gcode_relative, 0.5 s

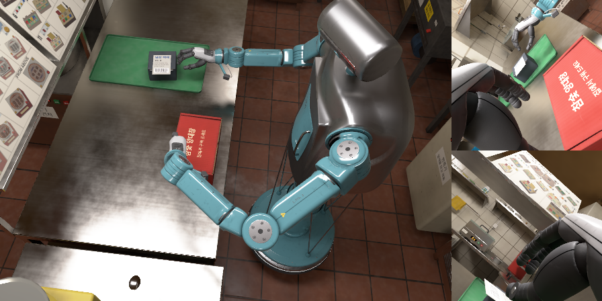R 590 -345 984, 80 9 -59, 58 7 81, 24, tips 15 27 125, 21 67 125, 4 66 125. L 535 140 1050, 19 -21 -96, -11 97 -24, 80, tips 15 0 125, 21 -95 126, 4 -95 126. Base. Camera 363 790 2115, 1 -54 -84, -100 -9 4

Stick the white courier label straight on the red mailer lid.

T1 G91 G1 X35.4 Y3.3 Z-46.8 A0.0 B0.0 C-0.5 S23.5
T2 G91 G1 X0.0 Y0.0 Z0.0 A0.0 B0.0 C0.0 S54.5
T2 M100 (thumb) -0.1 -13.5 0.1
T2 M100 (index) 0.0 12.2 0.0
T2 M100 (middle) -0.5 15.9 0.3
